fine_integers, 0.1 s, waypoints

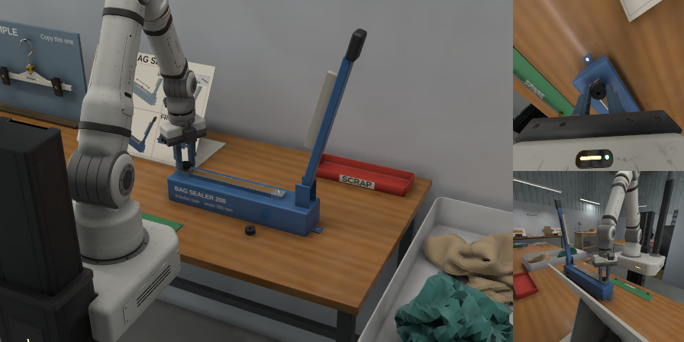R 470 58 900, -1 -1 -100, 86 -51 0, 26. Base. Camera -928 -828 1803, 78 38 -49, 43 -90 -1
47042,5849,90007,27293,15497,-163,2578,0,0,0

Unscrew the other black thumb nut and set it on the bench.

47078,5847,89959,19368,24822,-102,1735,11,-14,-11
